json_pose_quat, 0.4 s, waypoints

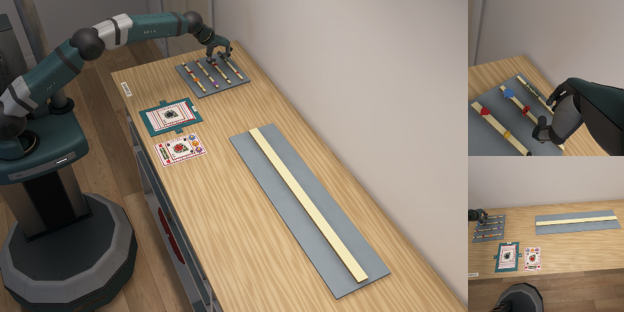R 2 765 51, 1 -1 -100, -6 100 -1, 16, tips 17 25 106, 17 69 108, 6 44 74. Base. Camera 1283 100 1063, -59 34 -73, 49 87 0
{"arm": {"position": [0.002, 0.765, 0.051], "rotation": [0.003, -0.030, 1.000, -0.004], "gripper": 0.016, "thumb": [0.017, 0.025, 0.106], "index": [0.017, 0.069, 0.108], "middle": [0.006, 0.044, 0.074]}, "base": [0.000, 0.000, 0.000]}

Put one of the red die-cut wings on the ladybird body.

{"arm": {"position": [0.005, 0.765, 0.051], "rotation": [0.001, -0.032, 0.999, -0.004], "gripper": 0.017}, "base": [-0.003, 0.000, 0.010]}
